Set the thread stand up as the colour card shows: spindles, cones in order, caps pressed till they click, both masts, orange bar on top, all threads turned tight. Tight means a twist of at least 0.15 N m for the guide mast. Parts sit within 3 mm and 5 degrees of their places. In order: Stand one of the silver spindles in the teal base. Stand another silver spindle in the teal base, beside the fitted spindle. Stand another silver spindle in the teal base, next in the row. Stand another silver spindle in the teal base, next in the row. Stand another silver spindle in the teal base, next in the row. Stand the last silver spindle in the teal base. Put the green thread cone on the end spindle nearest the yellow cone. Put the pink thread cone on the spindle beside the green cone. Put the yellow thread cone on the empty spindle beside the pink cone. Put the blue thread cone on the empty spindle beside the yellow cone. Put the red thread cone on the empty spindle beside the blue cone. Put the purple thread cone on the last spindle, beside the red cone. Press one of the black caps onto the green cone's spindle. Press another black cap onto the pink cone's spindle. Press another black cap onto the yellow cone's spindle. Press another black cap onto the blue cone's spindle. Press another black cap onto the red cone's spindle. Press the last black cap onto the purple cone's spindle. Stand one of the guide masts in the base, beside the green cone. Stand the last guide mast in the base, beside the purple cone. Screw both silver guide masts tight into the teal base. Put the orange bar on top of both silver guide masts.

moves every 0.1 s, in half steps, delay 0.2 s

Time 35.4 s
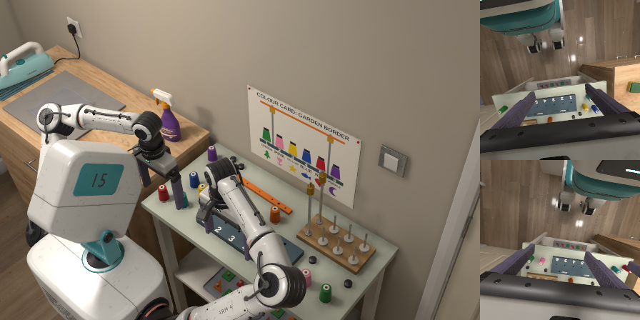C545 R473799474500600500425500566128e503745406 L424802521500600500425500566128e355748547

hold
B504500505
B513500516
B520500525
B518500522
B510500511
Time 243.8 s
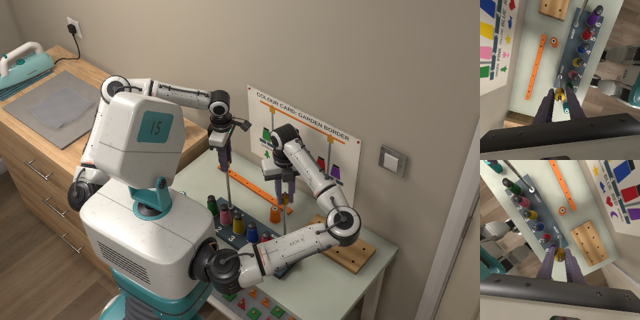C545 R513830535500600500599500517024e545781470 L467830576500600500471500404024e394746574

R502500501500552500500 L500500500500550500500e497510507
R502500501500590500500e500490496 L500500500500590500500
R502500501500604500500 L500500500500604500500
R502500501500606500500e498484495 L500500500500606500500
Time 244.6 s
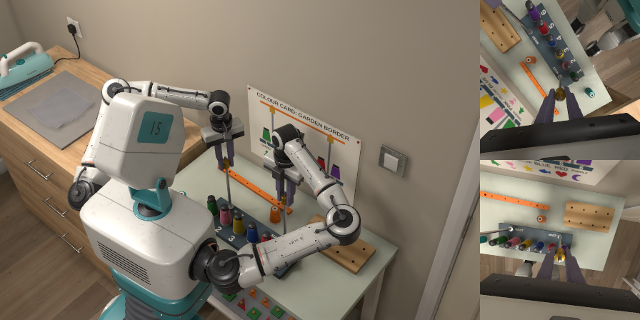C545 R514830535500600499568500427024e545777469 L467830576500600500404500470024e392753579

R499500502500608500500 L500500500500608500500
R499500502500608500500e497486497 L500500500500608500500
R498500504500608500500 L502500501500608500500e500522511
R498500504500608500500 L502500501500608500500
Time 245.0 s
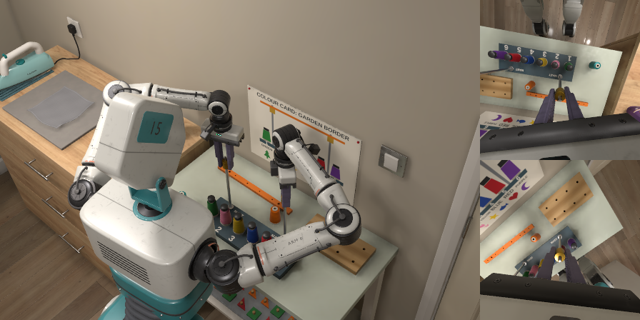C545 R514830535499600500493500400024e545776468 L467830576500600500413500550024e392758582

R500500504500606500500 L502500501500606500500e499516508
R500500504500606500500 L500500500500606500500
R500500506500608500500 L501500498500608500500e500516506
R500500506500608500500e496486500 L503500499500608500500
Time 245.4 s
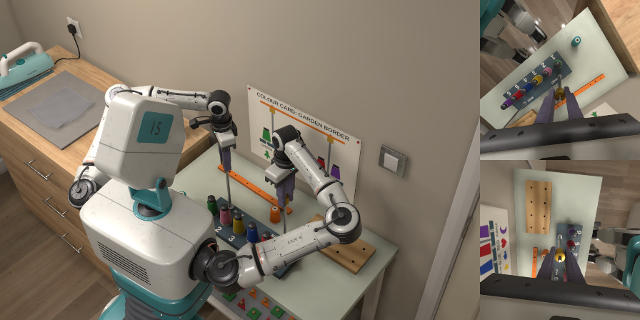C545 R513830535499600500422500437024e545773467 L467830576500600500477500597024e392763585

R501500507500608500500 L503500499500608500500
R501500507500608500500e494482500 L501500498500608500500
R502500505500608500500 L501500498500608500500e500514504
R504500506500608500500 L501500498500608500500
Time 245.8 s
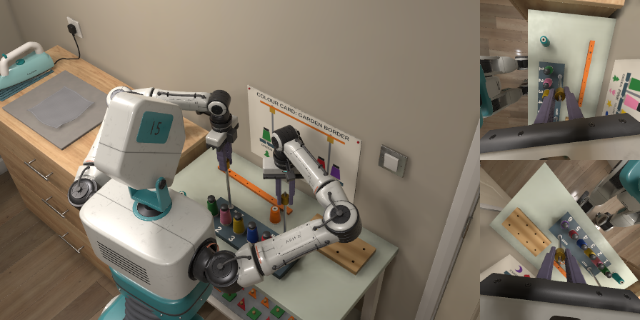C545 R513830535500600500401500514024e544771466 L467830576500600500556500583024e393767586

R504500506500608500500 L501500498500606500500e500512504
R504500506500608500500 L501500498500606500500
R504500506501608498500 L501500498500608500500
R505500504501608498500e492482499 L501500498500608500500e501510503
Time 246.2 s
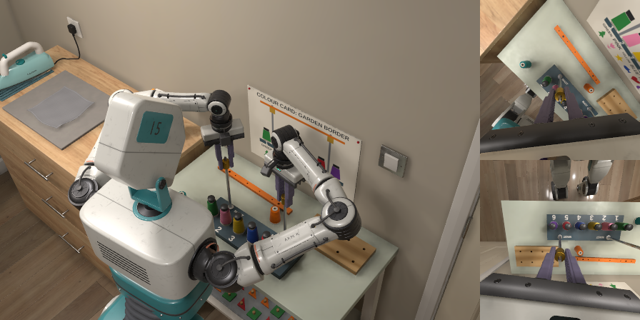C545 R513830535500600500443500582024e543767466 L467830576500600500599500516024e393770587

R505500504501608498500 L501500498500608500500
R505500504501606498500 L501500498500608500500
R506500502500606500500e492480499 L500500500500608500500e501510503
R506500502500598500500 L500500500500598500500
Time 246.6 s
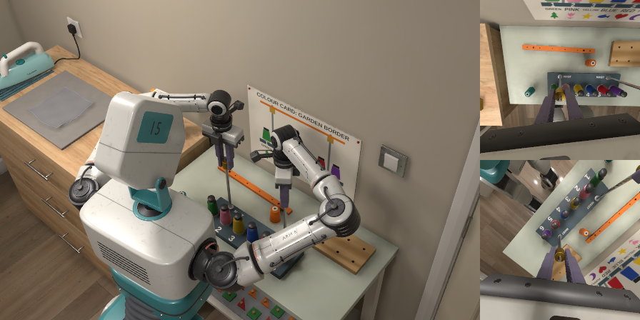C545 R513830535500600500522500598024e542764466 L467830576500600500579500438024e394773588

R504500502500558500500 L500500500500558500500
hold
R504500502500502500500
hold
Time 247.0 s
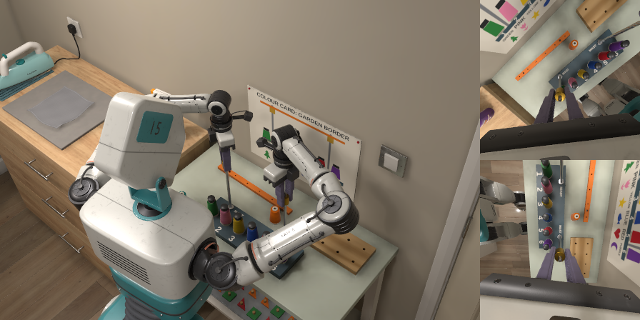C545 R513830535500600500577500564024e540761465 L467830576500600500524500403024e394776589

R500500500
hold
hold
hold
R500500500500500500510 L500500500500500500510
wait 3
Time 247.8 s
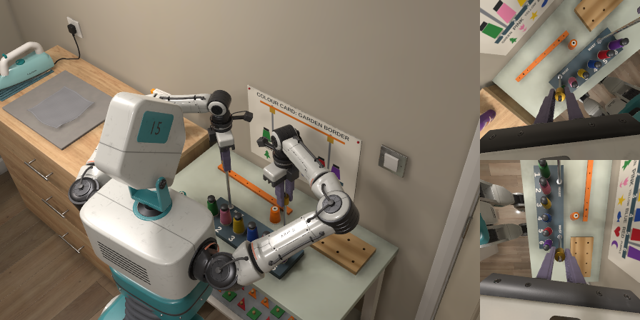C545 R513830535500600500578500563024e540760465 L467830576500600500523500403024e394776589

hold
hold
R500500500500494500500 L500500500500496500500
R502500501500458500500 L500500500500460500500
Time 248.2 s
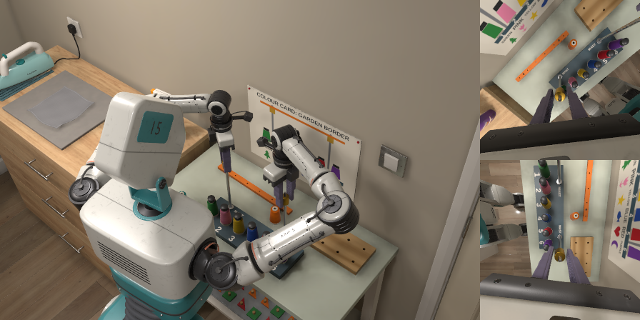C545 R513830535500600500578500563034e540760465 L467830576500600500523500403034e394776589

R504500502500418500500 L500500500500420500500
R504500502500398500500e506514502 L500500500500400500500e496488498
R500500500500392500500 L500500500500396500500
R498500499501392498500 L498500499500396500500e497486497
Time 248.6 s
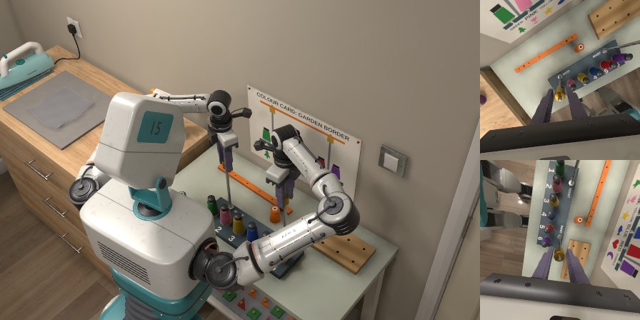C545 R513830536500600500554500584034e541763466 L467830576500600500552500414034e394775588

R500502500501392498500 L500500500500398500500
R500500500498392499500e505514504 L500500500500398500500
R503500499498394499500 L500500500500396500500
R500500500500394500500e504512502 L500500500500396500500e497484497
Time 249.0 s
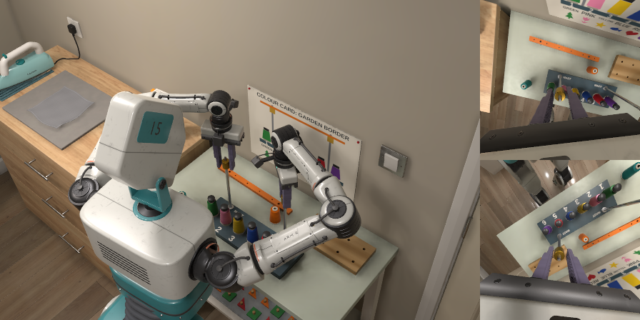C545 R513830536500600501474499597034e543766466 L467830576500600500597500477034e393773588

R500500500500392500500 L500500500500396500500
R500500500500392500500 L500500500500396500500e498482495
R500500500500392500500 L500500500498398499500
R500500500500392500500e503512503 L501498498498398499500
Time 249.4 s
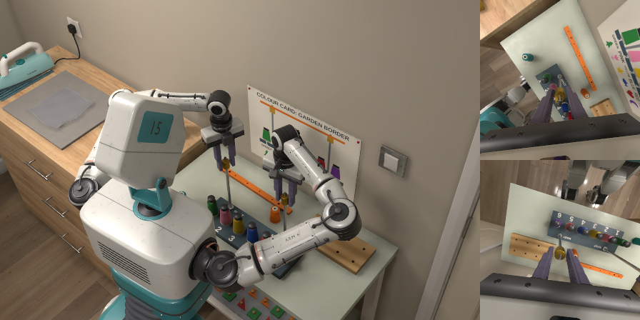C545 R514830535500600501412500547034e544769467 L467830576500600500585500553034e393770587

R500500500500392500500 L500500500500396500500
R500500500500394500500 L500500500500396500500e501480492
R500502500500394500500e500508504 L500500500500396500500
R500500500500392500500 L500500500500396500500
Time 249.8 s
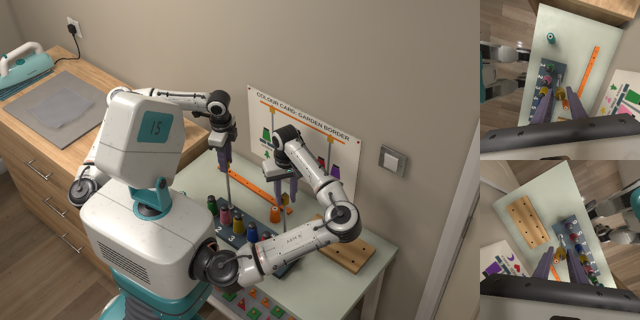C545 R514830536499600501406500467034e545773467 L467830576500600500521500598034e392766586

R500500500501392498500 L500500500498398499500e501482492
R500500500501392498500 L500500500498398499500
R498500499500392500500e500506504 L500500500500396500500
R500500500500394500500 L500500500500396500500
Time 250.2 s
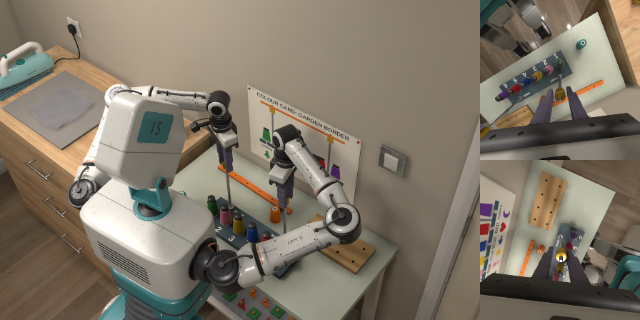C545 R514830536499600500460500408034e545775468 L467830576500600500445500584034e392762584

R500500500500394500500 L501500498498396499500e501476487
R500500500500392500500 L500500500498398499500
R500500500500392500500 L500498500500398500500
R500502500500392500500e501508503 L500500500500396500500e503476486
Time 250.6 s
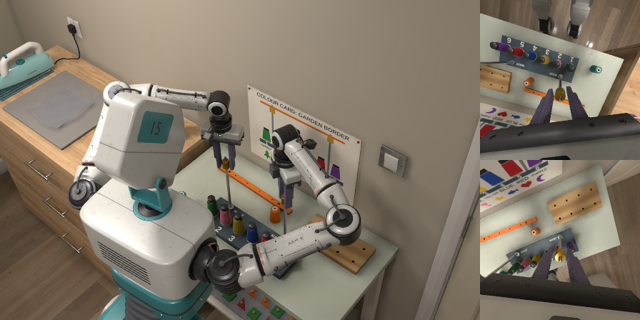C545 R513830535500600500540500408034e545777469 L467830576500600500402500519034e392757582

R500500500500392500500 L500500500500396500500
R500500500500394500500 L500500500500398500500e503476482
R500500500500398500500 L500500500498402499500
R500500500500434500500e500502500 L500500500498436499500
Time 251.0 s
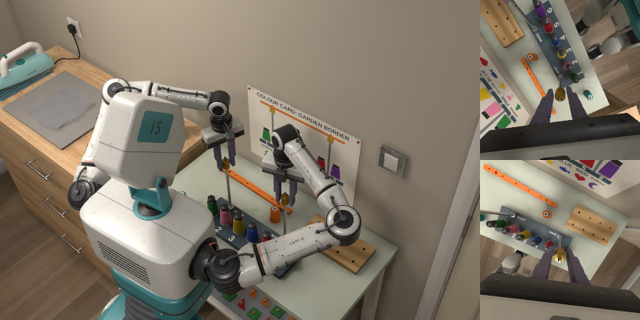C545 R513830535500600499595500467034e545780470 L467830576500600501417500444034e393752579

R500500500500476500500 L500500500500476500500
hold
R500500500500500500466 L500498500500502500466
R500500500
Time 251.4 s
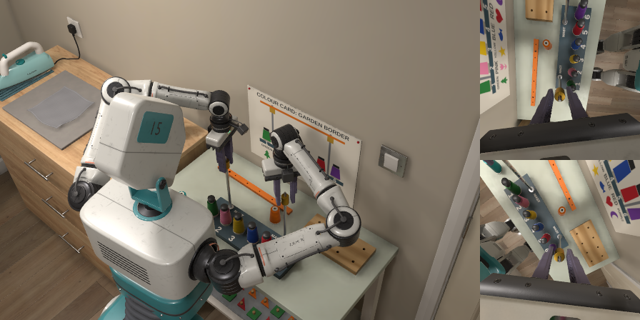C545 R513830535500600499599500517034e545781470 L467830576500600500453500412034e393750577

hold
hold
hold
hold
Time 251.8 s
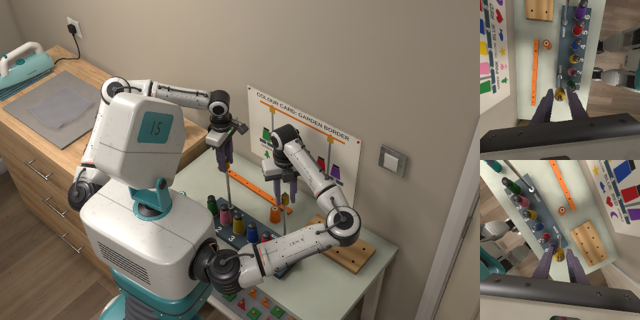C545 R513830535501600499599500517034e545781470 L467830576500600500453500412034e393750577

R502500501500506500500 L500502500500504500500
R502500501500542500500 L500502500500540500500
R502500501500584500500 L500502500500584500500e497516512
R502500501500604500500 L500502500500604500500
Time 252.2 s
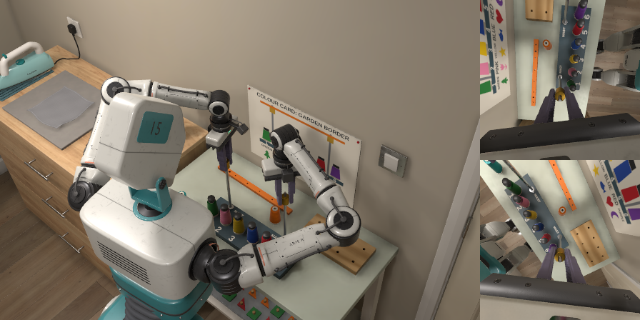C545 R513830535500600499599500516024e545781470 L467830576500600500451500413024e393750577

R502500501500608500500e500488494 L500502500500606500500
R500500500500608500500 L500502500500606500500
R500500500500606500500 L500502500501608498500e497522514
R499500502500606500500e498486495 L500502500501608498500
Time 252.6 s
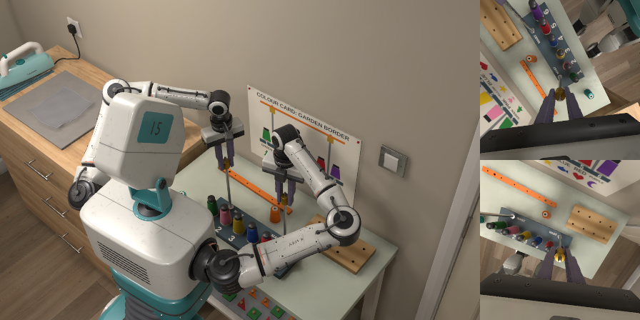C545 R513830535500600499584500446024e545779470 L467830576500600500406500466024e392754580

R499500502500608500500 L502502501501608498500
R499500502500608500500 L502502501501608498500
R499500502500606500500 L502502501501606498500e498518510
R498500504500606500500 L502502501501606498500
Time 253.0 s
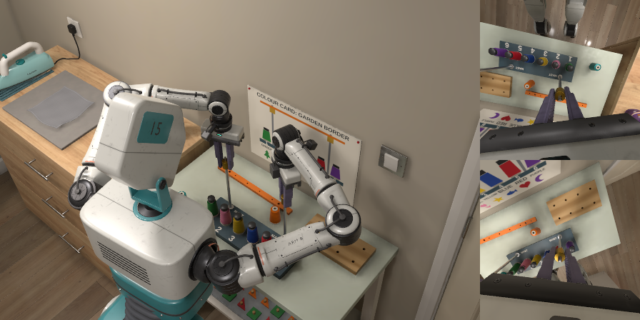C545 R514830535499600500518500402024e545777468 L467830576500600500411500546024e392759583

R498500504500608500500e496484498 L502502501501608498500
R500500504500608500500 L502502501501608498500
R500500504500608500500 L503502499499608497500e500516506
R500500506500608500500 L503502499498608499500
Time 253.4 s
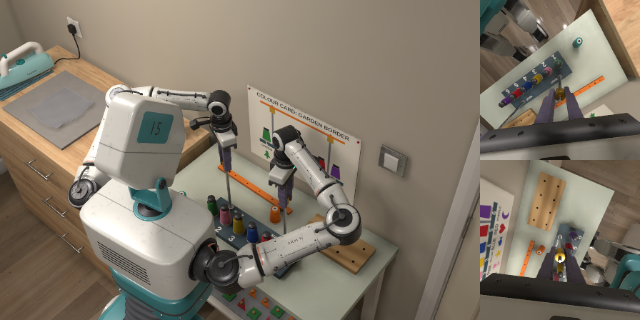C545 R514830535499600500440500420024e545774467 L467830576500600500473500596024e392764585

R500500506500608500500e496484500 L501502498498606499500
R501500507500606500500 L501502498498606499500
R501500507500606500500 L501502498498608499500e500514504
R502500505500608500500 L501502498498608499500
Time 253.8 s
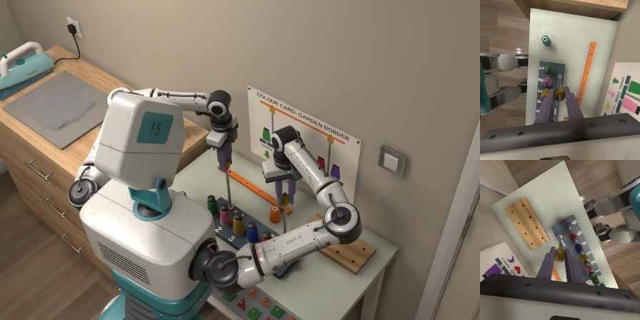C545 R513831535500600501401500489024e544772467 L467830576500600500552500585024e393768586

R504500506500608500500e493480501 L501502498498608499500
R504500506500608500500 L501502498498608499500
R504500506500608500500 L501502498500608500500e503512503
R504500506500608500500 L501502498500608500500
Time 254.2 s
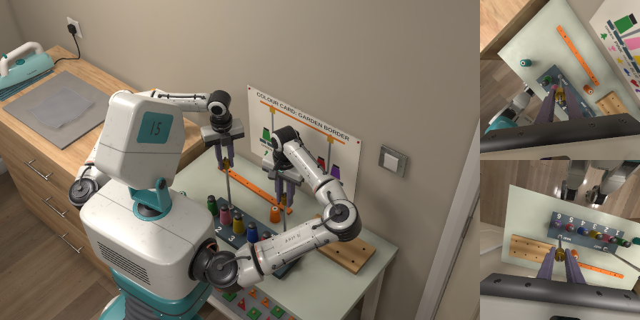C545 R513831535500600500424500565024e543768466 L467830576500600500598500520024e393771588

R505500504500608500500 L500502500500606500500
R505500504500608500500e492482499 L500502500500606500500e501510503
R505500504500608500500 L500502500500608500500
R506500502500608500500 L500502500500608500500
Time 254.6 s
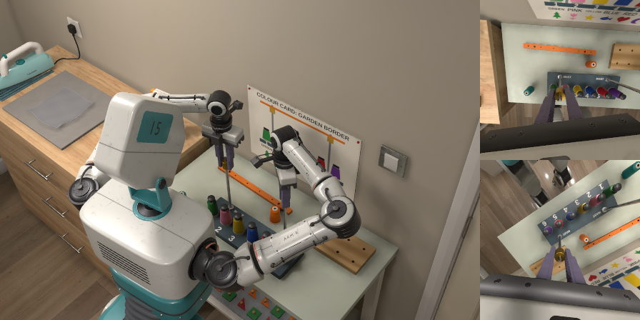C545 R513831535500600500496500600024e543766466 L467830576500600500581500442024e394775588

R506500502500602500500e492482499 L500502500500602500500e501508503
R504500502500566500500 L500502500500566500500
R504500502500524500500 L500502500500524500500
hold
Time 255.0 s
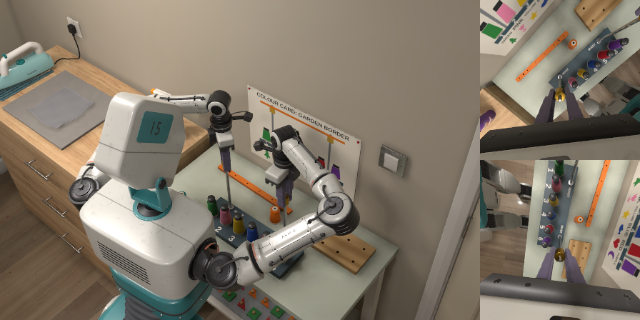C545 R513831535500600500570500572024e541762466 L467830576500600500514500401024e394777589

hold
R500500500500500500500 L500502500500500500500
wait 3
R500500500500498500510 L500502500500500500510
hold
R502500501500500500500
hold
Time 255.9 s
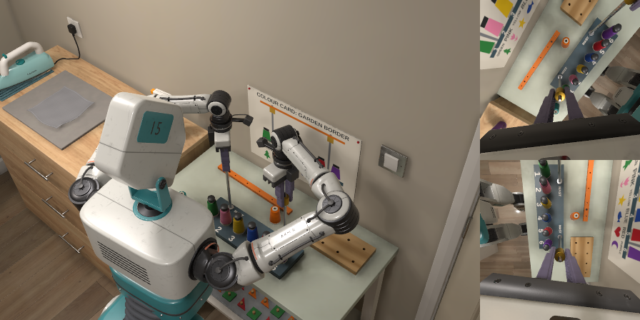C545 R513831535500600500577500564024e540761466 L467830576500600500503500400024e394777589

hold
L500500500
R500500500500486500500 L500498500500486500500
R500500500500446500500 L500498500500446500500
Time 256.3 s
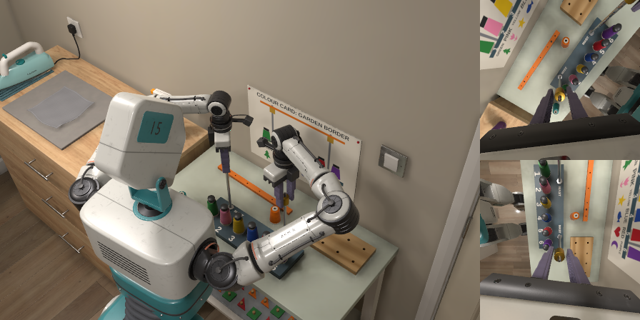C545 R513831535500600500577500564034e541761466 L467831576500600500503500400034e394777589

R502500501500408500500 L500500500500408500500
R503500499500394500500e506514502 L500500500500394500500e497486497
R500500500500394500500 L500500500500394500500
R500500500500392500500 L500500500500394500500
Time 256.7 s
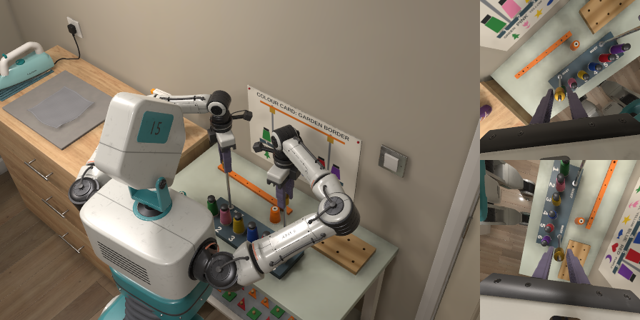C545 R513831535500600500547500588034e542763466 L467831576500600500540500408034e394777589

R500500500500392500500e506514502 L500500500500392500500e497486497
R500500500500394500500 L502500501500392500500
R500500500500392500500 L500500500500394500500
R500502500500392500500e503512503 L500500500500394500500e497484497
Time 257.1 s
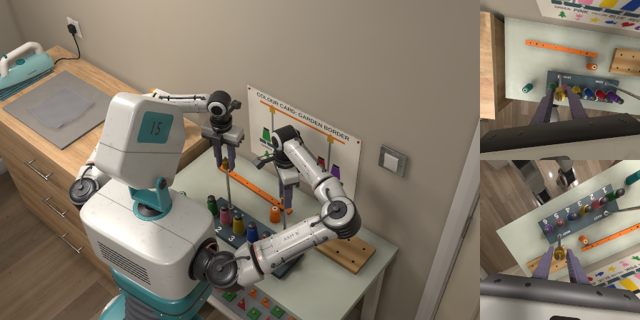C545 R514831536500600500468500595034e543767466 L467831576500600500594500467034e394773588

R500502500500394500500 L500500500500392500500
R500500500500392500500 L501500498498392499500e495484496
R500500500500392500500 L500500500498392499500
R500500500501394498500e503512503 L500500500500394500500
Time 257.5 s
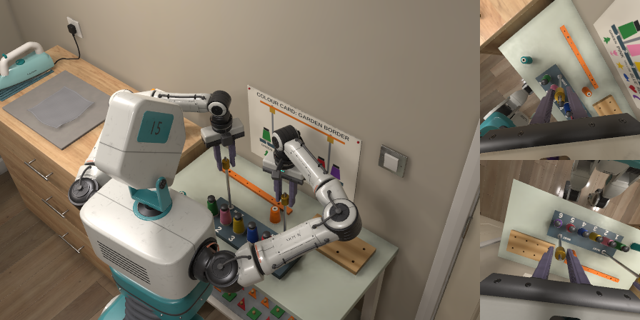C545 R513831535500600501409499541034e544770467 L467831576500600500588500547034e393770587

R500500500501394498500 L500500500500394500500
R500500500500392500500e500508504 L500500500500392500500e499480493
R500500500500392500500 L500500500499392502500
R500500500500392500500 L500498500500394500500
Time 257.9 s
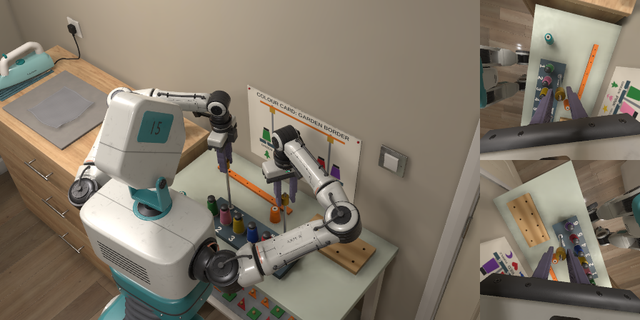C545 R513831535500600501408500461034e545773467 L467831576500600500526500597034e392767587

R500500500500392500500e500510504 L500500500500394500500e497480492
R500500500500392500500 L500500500498392499500
R500500500500394500500 L500500500498392499500e499478491
R500500500500394500500 L500500500500394500500
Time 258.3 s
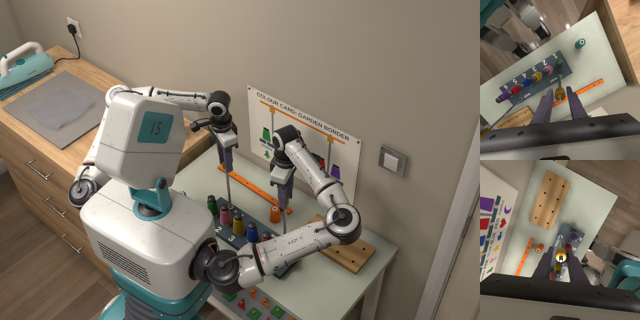C545 R514831536499600500466500406034e545775468 L467831576500600500447500585034e392763585

R500500500500392500500e501508503 L501500498500394500500
R500500500500392500500 L500500500500394500500
R500500500500392500500 L500500500500392500500e502476486
R500500500500394500500 L500500500500392500500
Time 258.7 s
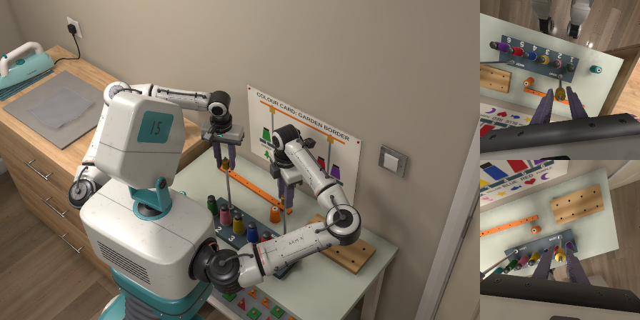C545 R514831535499600499546500411034e545778469 L467831576500600500402500519034e392758583

R500500500500394500500e502506501 L500498500498394499500e502474484
R500500500502392501500 L500500500498394499500
R500500500502406501500 L500500500500406500500
R500502500500448500500 L500500500500448500500
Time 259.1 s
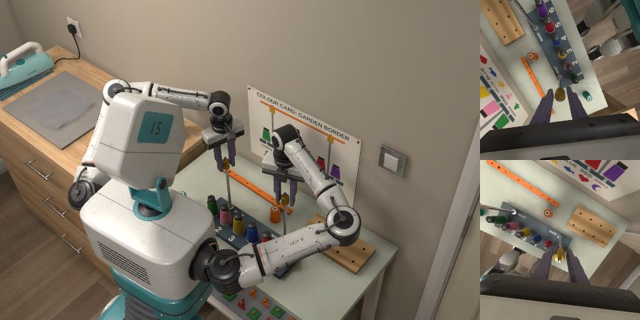C545 R514831535500600499596500473034e545780470 L467831576500600500419500441034e393753579

R500500500500484500500 L500500500500484500500
R500500500
R500500500500500500466 L500500500500502500466
hold
